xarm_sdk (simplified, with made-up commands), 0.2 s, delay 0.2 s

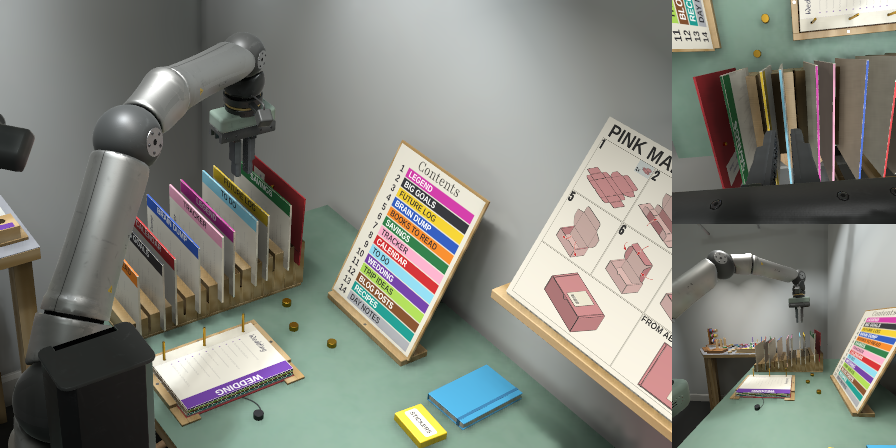R 421 -508 278, 0 0 -100, 0 100 0, 13. Camera -1069 356 1282, 68 -49 -54, -56 -83 6
arm.set_servo_cartesian([421.1, -507.7, 278.5, -179.9, 0.0, -179.9])
arm.set_gripper_position(98)

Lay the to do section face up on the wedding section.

arm.set_servo_cartesian([461.2, -507.3, 230.0, -180.0, 0.1, -179.9])
